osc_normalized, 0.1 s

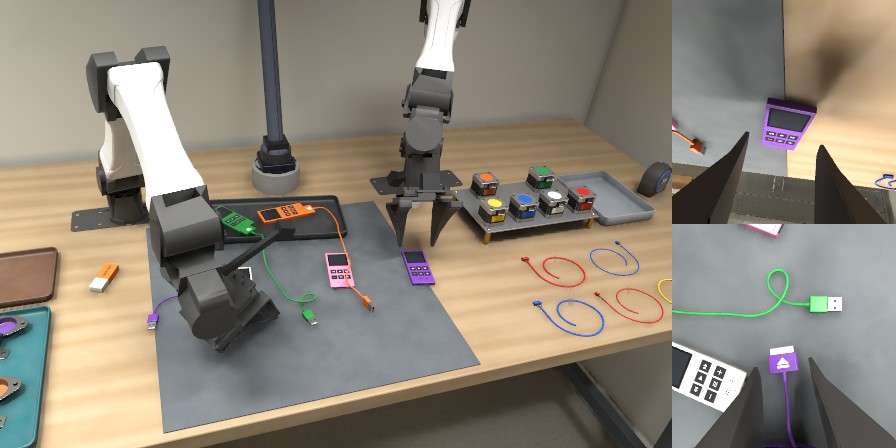R 397 -105 30, -20 43 -88, 90 43 0, 40. L 307 184 39, 55 -12 -82, 19 98 -1, 56. Camera 1041 -236 642, -77 28 -57, 30 95 6

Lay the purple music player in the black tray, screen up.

[0.006, 0.000, 0.005, 0.030, 0.004, -0.001, -0.05, 0.000, 0.000, 0.000, 0.000, 0.000, 0.000, -0.49]
